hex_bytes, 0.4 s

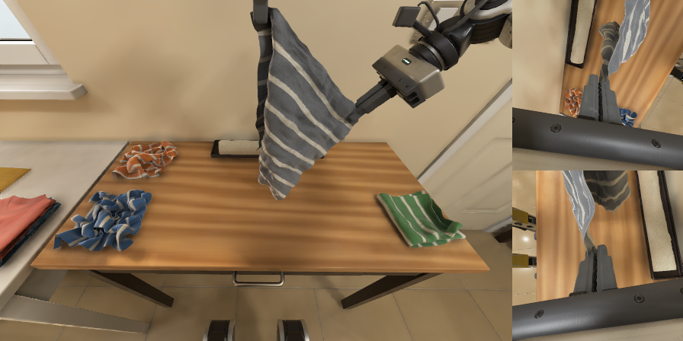R 206 187 351, -63 77 3, -8 -10 99, 2. L 6 25 349, 1 96 29, 0 29 -96, 2. Base. Head 0 46. Camera 1260, 0 72 70, 100 0 0

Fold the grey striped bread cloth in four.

70D8475B76EB537817F5388A7DD90D800800800FFC800800800800800
